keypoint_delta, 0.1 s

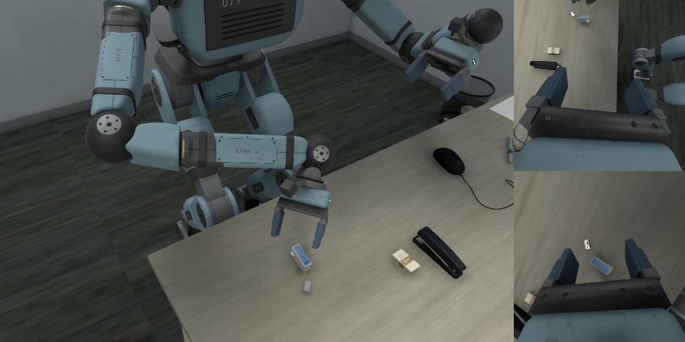R 100 644 515, -22 73 -65, -93 6 37, 76. L 410 457 818, -67 61 -43, -48 9 87, 94. Camera 751, 2 67 74, 100 -3 0

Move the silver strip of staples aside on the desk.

R521518495500498499496487488 L500500500
